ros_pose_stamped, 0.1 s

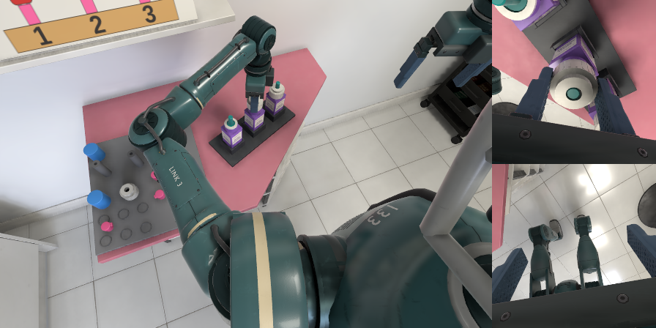R 392 -140 357, 0 0 -100, 0 -100 0, 110. L 527 186 147, -1 0 -100, 99 -11 -1, 46. Base. Camera 54 235 705, 44 -2 -90, -4 -100 1
right_pose: {position: {x: 0.3923, y: -0.1397, z: 0.3571}, orientation: {x: -1.000, y: 0.000, z: 0.000, w: 0.000}}
right_gripper: {position: 0.1100}
left_pose: {position: {x: 0.5269, y: 0.1865, z: 0.1470}, orientation: {x: -0.745, y: -0.667, z: 0.006, w: 0.003}}
left_gripper: {position: 0.0459}
base: {forward: 0.0000, left: 0.0000, turn_left: 0.000}

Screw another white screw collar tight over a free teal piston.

left_pose: {position: {x: 0.5269, y: 0.1865, z: 0.1431}, orientation: {x: -0.690, y: -0.724, z: 0.006, w: 0.002}}
left_gripper: {position: 0.0345}
base: {forward: -0.0001, left: 0.0001, turn_left: 0.000}
